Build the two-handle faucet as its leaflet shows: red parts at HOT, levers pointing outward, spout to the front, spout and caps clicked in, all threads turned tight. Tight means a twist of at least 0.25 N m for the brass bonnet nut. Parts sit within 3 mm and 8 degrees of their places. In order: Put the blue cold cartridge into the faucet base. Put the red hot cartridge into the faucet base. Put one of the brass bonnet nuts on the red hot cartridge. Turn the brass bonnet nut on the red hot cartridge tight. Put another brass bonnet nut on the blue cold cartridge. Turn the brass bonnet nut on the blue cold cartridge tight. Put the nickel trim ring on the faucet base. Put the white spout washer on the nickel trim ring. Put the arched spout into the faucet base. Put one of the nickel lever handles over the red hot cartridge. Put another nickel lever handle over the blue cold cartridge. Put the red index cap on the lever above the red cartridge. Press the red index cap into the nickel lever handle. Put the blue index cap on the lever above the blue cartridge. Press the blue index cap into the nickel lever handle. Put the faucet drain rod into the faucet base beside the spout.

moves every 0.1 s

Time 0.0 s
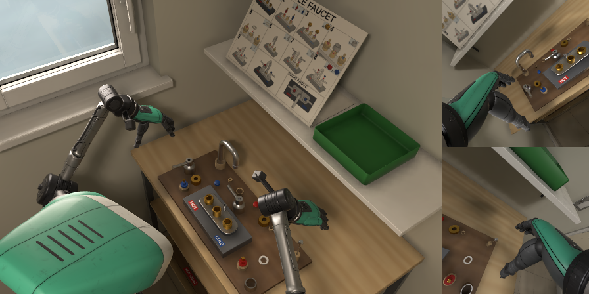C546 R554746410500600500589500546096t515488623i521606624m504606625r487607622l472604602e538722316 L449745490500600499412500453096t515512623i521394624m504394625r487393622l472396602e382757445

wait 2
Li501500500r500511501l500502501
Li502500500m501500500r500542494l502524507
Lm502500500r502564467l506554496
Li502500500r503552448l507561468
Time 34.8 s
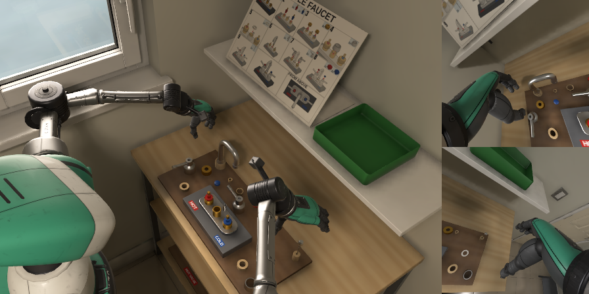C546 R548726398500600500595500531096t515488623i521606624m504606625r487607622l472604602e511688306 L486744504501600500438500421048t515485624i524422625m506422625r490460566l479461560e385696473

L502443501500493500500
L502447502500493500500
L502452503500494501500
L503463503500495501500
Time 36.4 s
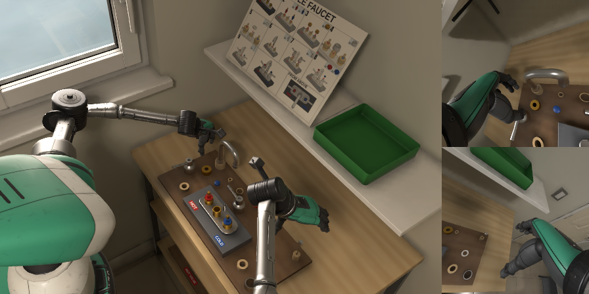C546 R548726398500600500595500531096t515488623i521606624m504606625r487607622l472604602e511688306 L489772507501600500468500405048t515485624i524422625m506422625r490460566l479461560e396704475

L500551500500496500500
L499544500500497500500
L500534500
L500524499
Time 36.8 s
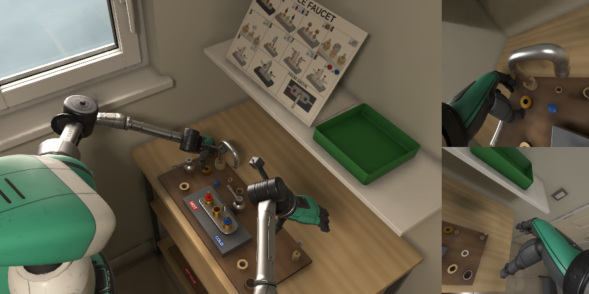C546 R548726399500600500595500531096t515488623i521606624m504606625r487607622l472604602e511688306 L489789507501600500471500404048t515485624i524422625m506422625r490460566l479461560e401709475

L499516499501499500500
L499508500
hold
hold
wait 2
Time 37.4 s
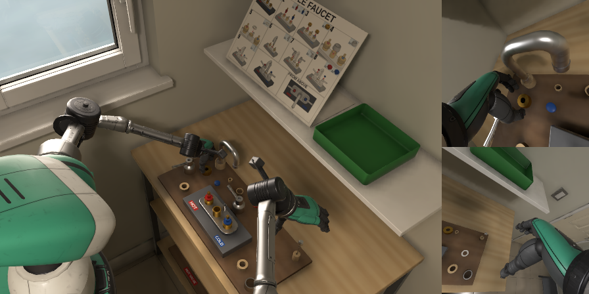C546 R548726398500600500595500531096t515488623i521606624m504606625r487607622l472604602e511688306 L489793507501600501472501404048t515485624i524422625m506422625r490460566l479461560e403711475

L500503500499500500500
L501507499
L501511499
L500513500
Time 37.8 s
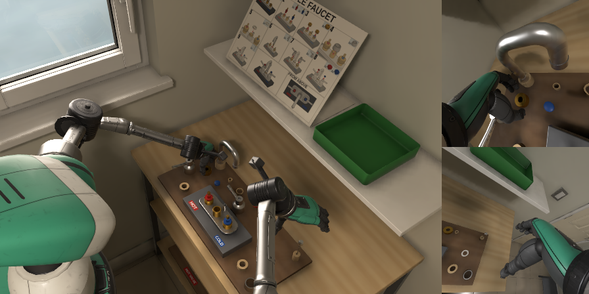C546 R548726398500600500595500531096t515488623i521606624m504606625r487607622l472604602e511688306 L489796507501600500472500404048t515485624i524422625m506422625r490460566l479461560e404712475

L499514501
L500514500
L500510499
L500506499
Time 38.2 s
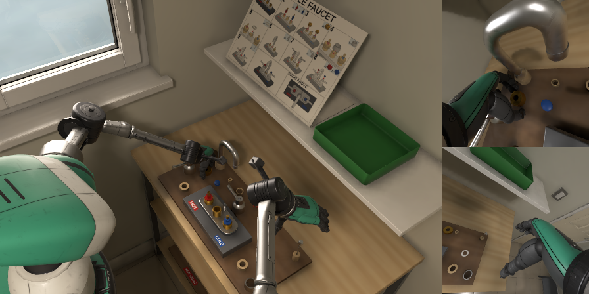C546 R548726399500600500595500531096t515488623i521606624m504606625r487607622l472604602e511688306 L489801507501600500472500404048t515485624i524422625m506422625r490460566l479461560e405714474

L500502500
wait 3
Lt500495500i500505500m500504500
hold
hold
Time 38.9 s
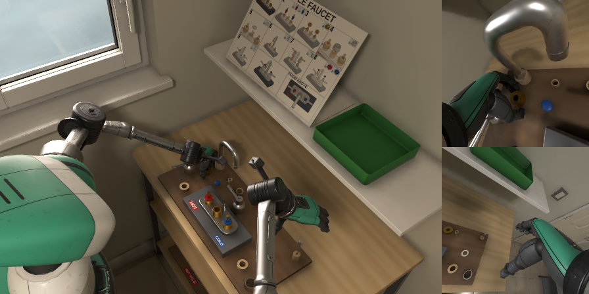C546 R548726398500600501595500531096t515488623i521606624m504606625r487607622l472604602e511688306 L489801507501600500472500404045t515484624i524424625m506424625r490460566l479461560e405714474

Lt500495500i500505500m500504500
Li500505500m500504500
L499502500t500495500i500505500m500504500
Lt500495500i499506500m500504501
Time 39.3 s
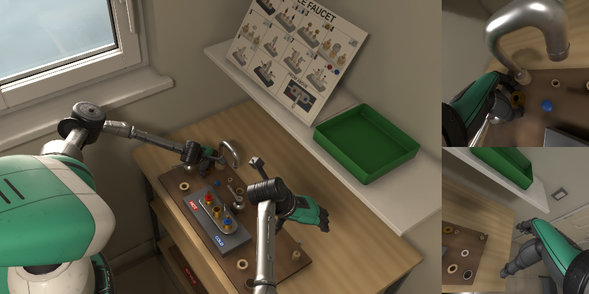C546 R548726398500600501595500531096t515488623i521606624m504606625r487607622l472604602e511688306 L489801507501600500472500404038t515481624i524426626m506429625r490460566l479461560e405714474

Li499506500m500504501
Lt500495500i499507499m501500500
Lt501500500i500508500m500499500
Lt500497499i500503499m500503499
Lt500492499i499505499m500506499r500500499l500500499
